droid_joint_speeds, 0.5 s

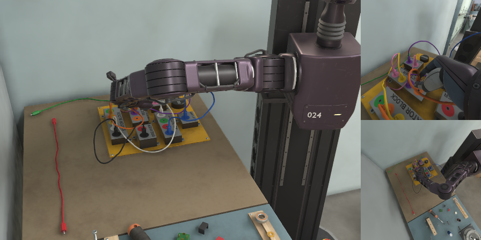R joints 116 52 100 104 13 39 -29, -112 -531 81, -55 -32 -77, -50 86 -1, 1, tips 11 30 104, 13 49 106, 5 38 52, -8 36 47, -18 35 42. Torso joints 574. Base. Camera 1135 -398 829, -84 1 -55, 1 100 -1

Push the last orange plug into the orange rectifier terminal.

[0.07, 0.07, 0.02, -0.05, 0.01, 0.00, -0.05, 1.00, 0.000, -0.004, 0.002, -0.001, 0.003, 0.003, 0.000, -0.002, 0.004, 0.000, 0.000, 0.002, 0.000, 0.000, 0.000, 0.000, 0.000, 0.000, 0.000]
